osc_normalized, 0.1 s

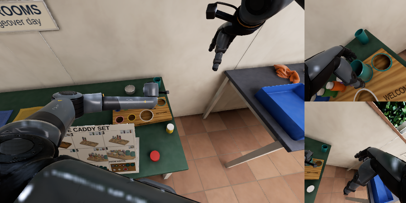R 550 -84 497, 0 0 -100, 100 0 0, 96, tips 17 -13 122, 29 106 123, 6 107 125, -18 107 121. L 624 180 96, -1 2 -100, -89 -46 0, 79, tips 16 1 124, 28 -94 125, 6 -94 125, -13 -41 66. Base. Head 16 52. Camera 123 21 732, 59 17 -79, 28 -96 0

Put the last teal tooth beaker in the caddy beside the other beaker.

[0.000, 0.000, 0.000, 0.000, 0.000, 0.000, -1.00, 0.000, 0.000, 0.000, 0.000, 0.000, 0.000, 0.000, 0.000, 0.000, 0.000, 0.000, 0.000, 0.000, -0.001, 0.082, 0.000, 0.000, 0.000, -0.68, 0.000, 0.000, 0.000, 0.000, 0.000, 0.000, 0.000, 0.000, 0.000, 0.000, 0.000, 0.000, 0.000, 0.000, 0.000, 0.000, 0.000]
